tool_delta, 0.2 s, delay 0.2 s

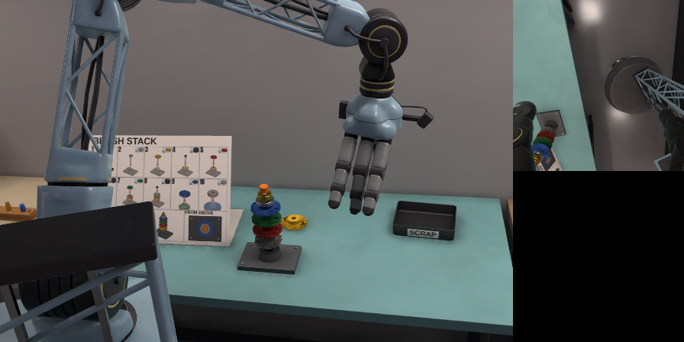R 166 589 1041, -8 100 -4, -40 -7 -91, 152, tips 0 -93 176, 30 123 159, 0 90 178, -30 123 159. Camera 975, -4 47 88, 100 8 0

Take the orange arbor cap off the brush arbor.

R484482514498498457500t500500500i500502498r500502498
